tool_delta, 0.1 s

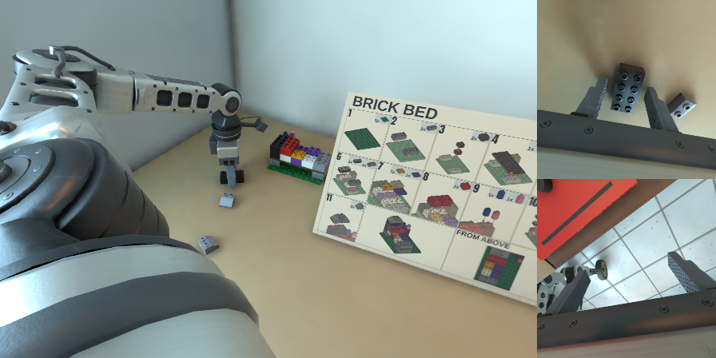R 583 284 -320, 0 100 0, 58 0 -81, 110. L -98 448 547, 0 100 0, 10 0 -99, 53. Base. Head 54 40. Camera 468, 0 65 76, 100 0 0

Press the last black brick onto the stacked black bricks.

L500500500500500500460 B500500500
